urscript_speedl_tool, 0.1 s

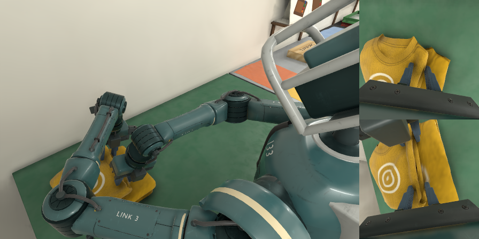R -171 575 454, -43 89 16, 78 28 56, 30. L -244 579 559, -26 97 1, 80 21 56, 30. Base. Camera 638, -1 62 79, 100 1 0

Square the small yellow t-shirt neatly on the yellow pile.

speedl(in_tool([-0.006, -0.014, 0.009, 0.00, 0.00, 0.00]), a=5) # right
rq_move(200) # right
speedl(in_tool([0.005, -0.013, 0.002, 0.00, 0.00, 0.00]), a=5) # left
rq_move(200) # left
set_base([0.000, 0.000, 0.00])
